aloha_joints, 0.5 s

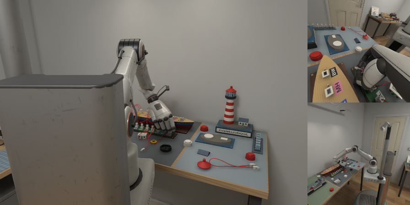R joints 1 53 75 -60 101 146, 633 -158 25, 13 -32 -94, -93 -36 -1, 0, tips 24 52 155, 26 80 157, 10 63 95, -14 59 84, -31 58 76. Torso joints 554. Base. Camera -491 -192 534, 95 11 -29, 11 -99 -2
[0.014, 0.927, 1.305, -1.049, 1.760, 2.541, 0.00, 0.024, 0.052, 0.155, 0.026, 0.080, 0.157, 0.010, 0.063, 0.095, -0.014, 0.059, 0.084, -0.031, 0.058, 0.076, 0.554, 0.000, 0.000, 0.000]

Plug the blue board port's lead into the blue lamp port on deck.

[0.013, 0.947, 1.303, -1.045, 1.740, 2.562, 0.00, 0.025, 0.056, 0.153, 0.027, 0.077, 0.155, 0.010, 0.063, 0.095, -0.014, 0.060, 0.083, -0.030, 0.058, 0.076, 0.554, 0.000, 0.000, 0.000]
